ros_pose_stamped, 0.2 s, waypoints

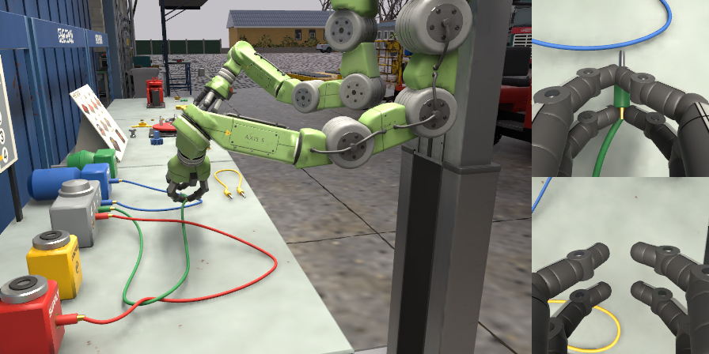R 495 -479 199, 62 16 -77, 25 -97 0, 16, tips 18 -16 147, 18 16 146, -18 16 147, -18 -16 147. L 569 -33 84, 10 -66 -74, -99 -15 0, 0, tips 18 1 144, 18 -6 148, -18 -8 145, -18 11 146. Base. Camera 604 1036 427, -21 -94 -28, -98 22 -1
right_pose: {position: {x: 0.4949, y: -0.4792, z: 0.1993}, orientation: {x: -0.933, y: -0.117, z: -0.338, w: 0.042}}
right_gripper: {position: 0.0156}
right_thumb: {thumb_x: 0.0184, thumb_y: -0.0156, thumb_z: 0.1466}
right_index: {index_x: 0.0184, index_y: 0.0160, index_z: 0.1463}
right_middle: {middle_x: -0.0184, middle_y: 0.0163, middle_z: 0.1469}
right_ring: {ring_x: -0.0184, ring_y: -0.0162, ring_z: 0.1469}
left_pose: {position: {x: 0.5694, y: -0.0334, z: 0.0838}, orientation: {x: 0.708, y: -0.608, z: 0.273, w: 0.234}}
left_gripper: {position: 0.0000}
left_thumb: {thumb_x: 0.0184, thumb_y: 0.0013, thumb_z: 0.1444}
left_index: {index_x: 0.0184, index_y: -0.0062, index_z: 0.1483}
left_middle: {middle_x: -0.0184, middle_y: -0.0077, middle_z: 0.1454}
left_ring: {ring_x: -0.0184, ring_y: 0.0106, ring_z: 0.1457}
base: {forward: 0.0000, left: 0.0000, turn_left: 0.000}

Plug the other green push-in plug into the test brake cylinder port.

right_pose: {position: {x: 0.4949, y: -0.4793, z: 0.1993}, orientation: {x: -0.933, y: -0.117, z: -0.339, w: 0.042}}
right_gripper: {position: 0.0154}
right_thumb: {thumb_x: 0.0184, thumb_y: -0.0157, thumb_z: 0.1466}
right_index: {index_x: 0.0184, index_y: 0.0161, index_z: 0.1462}
right_middle: {middle_x: -0.0184, middle_y: 0.0168, middle_z: 0.1472}
right_ring: {ring_x: -0.0184, ring_y: -0.0161, ring_z: 0.1470}
left_pose: {position: {x: 0.5694, y: -0.0334, z: 0.0839}, orientation: {x: 0.708, y: -0.608, z: 0.273, w: 0.233}}
left_thumb: {thumb_x: 0.0184, thumb_y: -0.0372, thumb_z: 0.1099}
left_index: {index_x: 0.0184, index_y: 0.0509, index_z: 0.0833}
left_middle: {middle_x: -0.0184, middle_y: 0.0441, middle_z: 0.0915}
left_ring: {ring_x: -0.0184, ring_y: -0.0433, ring_z: 0.0922}
base: {forward: 0.0000, left: -0.0075, turn_left: 0.000}
